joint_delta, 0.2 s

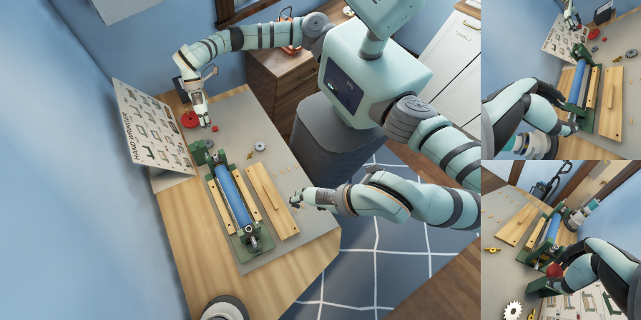R joints 82 48 -43 78 127 -95 2, 579 -111 238, -3 1 -100, 30 95 0, 22, tips 12 22 104, 18 56 105, 4 56 105. L joints 108 105 -80 113 139 -73 12, 451 312 316, 0 0 -100, -76 65 0, 41, tips 13 -12 105, 18 -66 106, 3 -65 105. Torso joints 216. Base. Camera 642 394 875, -14 -43 -89, -91 42 -6

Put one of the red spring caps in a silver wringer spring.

R546402490391513472429486t502519494i499488496m500494498 L500501500501501500500501t500500500i500499500m500500500 B500500500
